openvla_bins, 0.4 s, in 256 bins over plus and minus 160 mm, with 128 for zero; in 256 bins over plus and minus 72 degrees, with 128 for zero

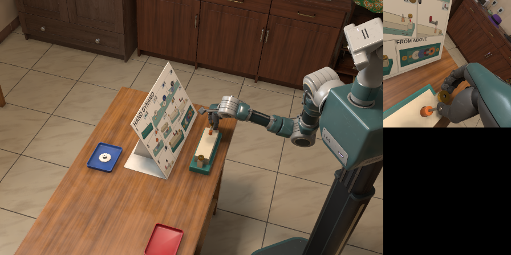R 96 -15 2005, -7 71 71, -20 -70 68, 25, tips 16 27 124, 24 67 126, 7 67 125, -10 40 59, -22 40 53. Base. Camera 1481, 6 -71 -70

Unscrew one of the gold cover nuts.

128 128 128 128 128 128 58 128 130 128 128 126 128 128 126 128 128 129 133 128 126 133 128 128 128
